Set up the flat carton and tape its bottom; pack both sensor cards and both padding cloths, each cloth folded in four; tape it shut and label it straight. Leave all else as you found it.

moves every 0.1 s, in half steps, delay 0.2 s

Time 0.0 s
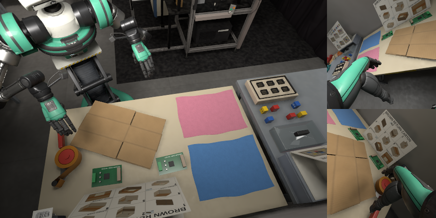C559 R393686345500600501556500417096t515488623i521606624m504606625r487607622l472604602e302675369 L470683422500600499445501583096t515512623i521394624m504394625r487393622l472396602e466696500

hold
B500502498
B501509491
B503518481
B504527472
B505536464
B507544456
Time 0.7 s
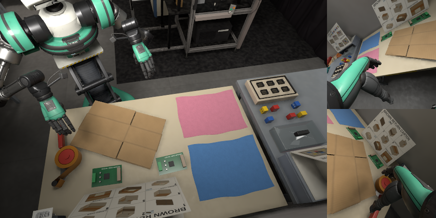C559 R392686346501600501552500415096t515488623i521606624m504606625r487607622l472604602e303675372 L472682420500600499448501585096t515512623i521394624m504394625r487393622l472396602e470696499

B509551448
R503500500 B510556442
B511561437
B511565433
B512567430
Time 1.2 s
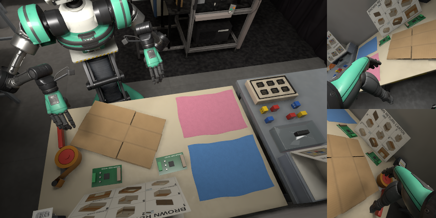C559 R393686352501600501537500407096t515488623i521606624m504606625r487607622l472604602e309675392 L485683411500600499464501593096t515512623i521394624m504394625r487393622l472396602e495696490

B512568430
B513568431
B512566432
B512563435
B510559439
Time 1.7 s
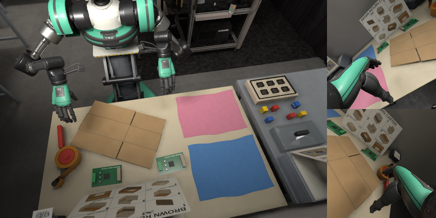C559 R397686361501600500512500401096t515488623i521606624m504606625r487607622l472604602e324675420 L500683395500600499488501599096t515512623i521394624m504394625r487393622l472396602e528696469

L497498500 B509554445
B507547452
B506539459
B505531467
B504523477
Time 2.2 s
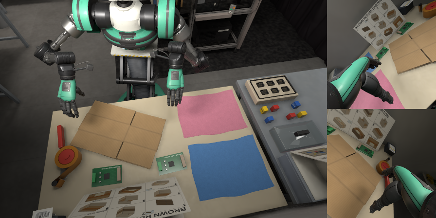C559 R401686366500600500492500400096t515488623i521606624m504606625r487607622l472604602e342675440 L509683379499600500508500600096t515512623i521394624m504394625r487393622l472396602e552696445

B502514487
hold
hold
hold
hold
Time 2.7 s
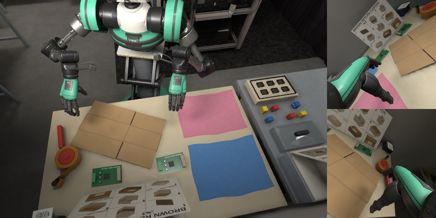C559 R402686368500600500486500401096t515488623i521606624m504606625r487607622l472604602e350675446 L511683374499600500514500599096t515512623i521394624m504394625r487393622l472396602e559696436

hold
hold
hold
hold
R500496500 L500496500e506494500
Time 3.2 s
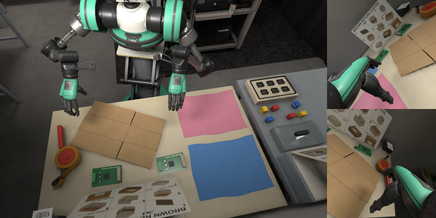C559 R402686368501600500486500401096t515488623i521606624m504606625r487607622l472604602e350675446 L510683374500600500514501599096t515512623i521394624m504394625r487393622l472396602e559696436

R502484501e506494502 L500486500e519472503
R502468501e512484505 L502470501e520454507
R500454503e513470506 L500454503497500500500e513444509
R500446503499500502500e513462503 L500444503e507442504
R499444502e514460502 L500444503e504444501
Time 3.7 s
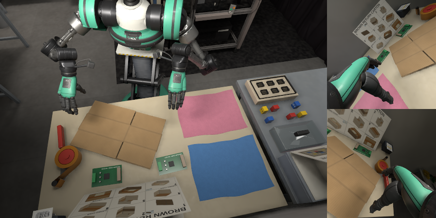C559 R402681368501600500487500401096t515488623i521606624m504606625r487607622l472604602e351674446 L510678374500600499514501599096t515512623i521394624m504394625r487393622l472396602e562691436

R500452500e512462505 L500452500e503448505
R501458498e510462506 L500458500e503450508
R501460498e509462508 L500460500e503450508
R500458500e510462506 L500458500e503450505
R499462502e509464508 L500460500e502452507
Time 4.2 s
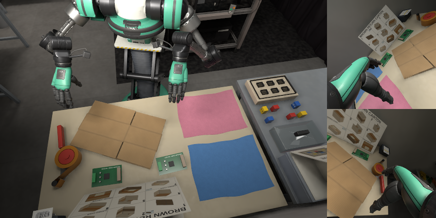C559 R402668368500600500486500401096t515488623i521606624m504606625r487607622l472604602e354664446 L510665375500600499514501599096t515512623i521394624m504394625r487393622l472396602e563677437

R498462499e510466506 L500460500e503452505
R498468499501500498500e512468508 L498468499502500501500e505454510
R500480500e511476509 L500480497e505460515
Re509492508
hold
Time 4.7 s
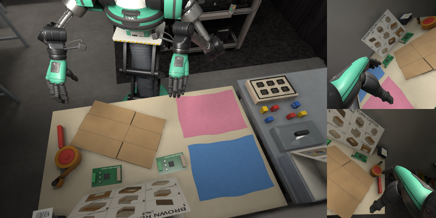C559 R401658368501600500487500401096t515488623i521606624m504606625r487607622l472604602e357654448 L510655374499600499514501599096t515512623i521394624m504394625r487393622l472396602e564664439

hold
L500498500
hold
R500498500 Lt502499500i500499499
Lt527482502i501494497m500494499r500498500
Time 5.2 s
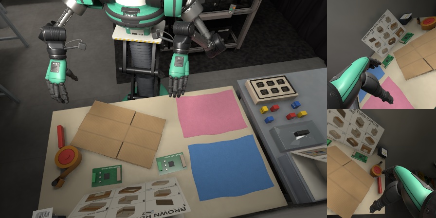C559 R402658368501600500487501401096t515488623i521606624m504606625r487607622l472604602e358654449 L510655374499600499514501599096t515512623i521394624m504394625r487393622l472396602e565662440

R500498500 Lt554452492i503477488m500480496r499489496l498497498
Lt556424473i504470481m500466488r497476488l495493495
Lt525412455i504474480m500467484r496472483l491486489
Lt489428459m500479486l490484486
Lm500490491r498488490l493489489
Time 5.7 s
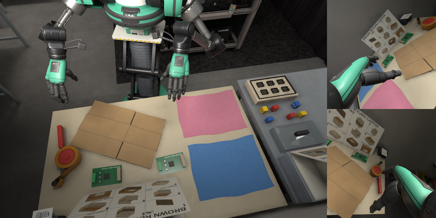C559 R402658368501600500487500401096t515488623i521606624m504606625r487607622l472604602e358653449 L510655374499600499514501599072t577454609i524369610m504366618r486375614l469393601e565662440

Lt487485491i501495495m501492492r499492492
Lt491495499i501496496r499494494l499499499
Rt502501500i500501499 Lt495498499l499497497
Rt527518502i501506497m500506499r500502499 Lm500499499l500499498
Rt554548492i503523488m500519496r499511496l498503498 Lt499499499
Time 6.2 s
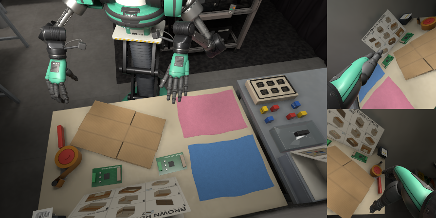C559 R402658368501600500487500401096t515488623i521606624m504606625r487607622l472604602e358653449 L510655374499600499514501599031t558397575i527357597m505347602r483356598l461381590e565662440

Rt556576473i504530481m500534487r497525488l495507495
Rt525588455i504527480m500534484r496528483l491514489 Ll499496495
Rt489572458m501526482r497519487l490516486
Rm501512489r498510492l493511489
Rt488515490m500506493r499508493
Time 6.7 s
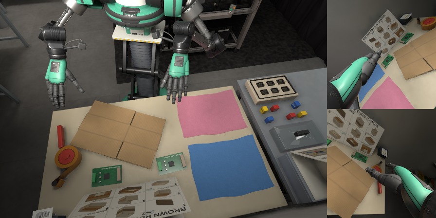C559 R402658368501600500486500401051t578575591i526638604m504644611r484634608l465613596e358653449 L510655374499600499514501599030t556396574i527356597m505346602r482355598l461381590e565662440

Rt492505498i500501499r499507493l499501499
R493502502500498500500t495502501l499503497 L502502494501502498500
R478506507502492501500t495502501l500501498 L510508482501510498500
R460512513502484501500t498501500i500501499 L519516466501518498500
R443520517503476503500 L525526453501526498500
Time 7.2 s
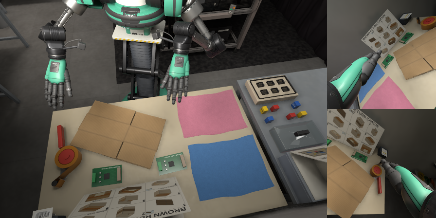C559 R401659368501600500488500401029t557603575i526641600m504653602r482645597l461620588e358653449 L510656373500600500515500599030t556396574i527356597m505346602r482355598l461380589e565662440

R433528522503472503500t498501499l499504495 L527532444503532497500
R432532520504470501500i500501499 L527536444503534497500
R436534519504470501500t501500500 L526538446501534498500
R443536517504470501500 L526542449500534497500
R446538517503470503500i501500499 L524544452500534497500
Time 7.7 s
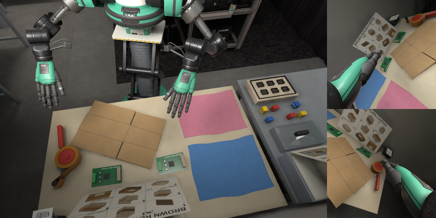C559 R385665373499600503511503401028t554605574i526642599m504653602r482645597l461620589e349651463 L517663361502600502540497591030t556396574i527356597m505346602r482355598l461380589e566660440

R450540515505470504500 L520546456503534497500
R454542513505470504500 L517546459501534498500
R458546511504470501500i500499500 L516548461501534498500
R461548511504470501500i500503496 L515550465503534497500
R465548512503470503500i500504495 L512550468501532496500
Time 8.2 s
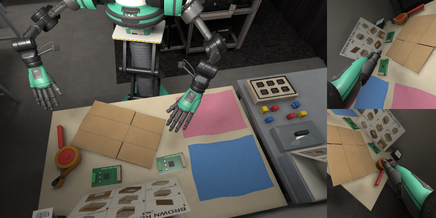C559 R372676377495600506537507407028t556604574i527640601m504653602r482645597l461620589e344647474 L522675349505600503566494574030t556396574i527356597m505346602r482355598l461380589e565658436

R470548511503470503500 L509552471500532497500
R472552510505470504500 L510552474501534498500
R476552506505470504500 L508554475503534497500
R479554506506470502500 L507556480503534497500
R482554506504470501500 L504556483503534497500
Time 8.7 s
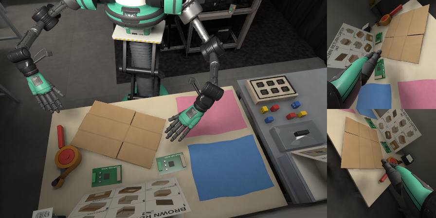C559 R364689380491599507561511421028t556604574i526641601m504653602r482645597l461620589e344648476 L525689341509600503586491551030t556396574i527356597m505346602r482355598l461380589e560658429

R486556507503470503500 L505556485501534498500
R489556504503470503500 L502558489500534497500
R492558503503470503500 L501558493501534496500
R495558503503472503500 L502558494503532497500
R497558500503474503500 L503560497503530497500
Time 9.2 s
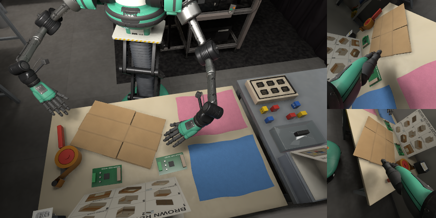C559 R360704381487599508580515441028t556604574i526641601m504653602r482645597l461620589e347652472 L526704336512599502597488522030t556396574i527356597m505346602r482355598l461380589e552656421

R500558500503480503500 L497560500501524498500
R506556500502490501500 L493556502
R508550499 L492550503498504499500
R510538498 L493538505
R507524498 L495526503
